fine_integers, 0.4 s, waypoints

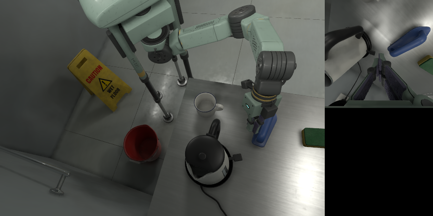R 745 96 169, 22 -26 -94, 12 96 -24, 0. Camera 877 -108 876, -44 -2 -90, 44 87 -24
74490,9559,16902,1306,28844,-3701,0

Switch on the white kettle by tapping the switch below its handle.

79607,3672,10790,1294,28820,-3703,25
